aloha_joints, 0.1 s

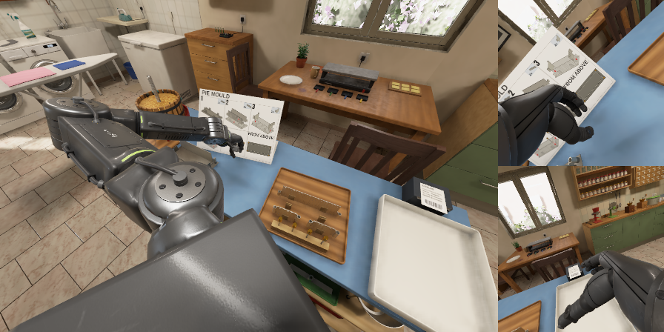R joints 45 56 -29 109 80 -53 60, 557 -176 350, 6 82 -56, 100 -7 0, 81, tips 13 -10 103, 18 89 104, 3 90 105, -11 90 102, -24 88 86. L joints 83 121 -110 122 44 -38 56, 292 550 142, 2 3 -100, -85 -52 -3, 26, tips 13 -20 104, 20 -59 105, 5 -59 105, -8 -33 55, -18 -33 50. Torso joints 770. Base. Head 61 48. Camera 88 70 639, 32 58 -75, 88 -48 0
[1.449, 2.119, -1.913, 2.130, 0.769, -0.671, 0.976, 0.32, 0.013, -0.020, 0.104, 0.020, -0.059, 0.105, 0.005, -0.059, 0.105, -0.008, -0.033, 0.055, -0.018, -0.033, 0.050, 0.783, 0.971, -0.508, 1.906, 1.402, -0.932, 1.041, 1.00, 0.013, -0.010, 0.103, 0.018, 0.089, 0.104, 0.003, 0.090, 0.105, -0.011, 0.090, 0.102, -0.024, 0.088, 0.086, 0.770, 0.000, 0.000, 0.000, 1.068, 0.840]

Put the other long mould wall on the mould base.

[1.554, 1.952, -1.981, 2.276, 0.614, -0.936, 1.259, 0.32, 0.013, -0.020, 0.104, 0.020, -0.059, 0.105, 0.005, -0.059, 0.105, -0.008, -0.034, 0.055, -0.018, -0.033, 0.049, 0.784, 0.971, -0.510, 1.904, 1.404, -0.931, 1.040, 1.00, 0.013, -0.010, 0.103, 0.018, 0.089, 0.104, 0.003, 0.090, 0.105, -0.011, 0.090, 0.102, -0.024, 0.088, 0.086, 0.771, 0.000, 0.000, 0.000, 1.067, 0.840]
